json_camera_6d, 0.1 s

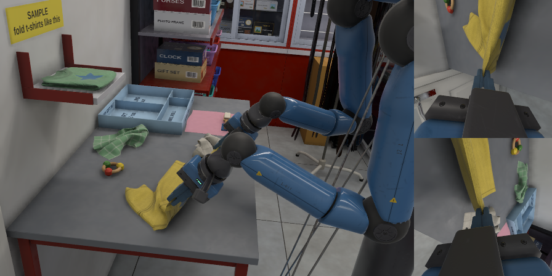R 40 28 1154, -65 54 54, -66 -75 -5, 5. L -78 146 893, -65 54 54, 66 75 5, 5. Base. Camera 1443, 7 -90 -43
{"right": {"position": [0.040, 0.028, 1.154], "rotation": [-0.379, 0.384, -0.842, -0.660, -0.750, -0.045], "gripper": 0.005}, "left": {"position": [-0.078, 0.146, 0.893], "rotation": [0.376, -0.384, 0.844, 0.662, 0.748, 0.045], "gripper": 0.005}, "base": [0.000, 0.000, 0.000]}

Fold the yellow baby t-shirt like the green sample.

{"right": {"position": [0.056, 0.046, 1.154], "rotation": [-0.387, 0.383, -0.839, -0.670, -0.741, -0.029], "gripper": 0.007}, "left": {"position": [-0.065, 0.164, 0.894], "rotation": [0.383, -0.375, 0.844, 0.668, 0.744, 0.027], "gripper": 0.007}, "base": [0.000, 0.000, 0.000]}
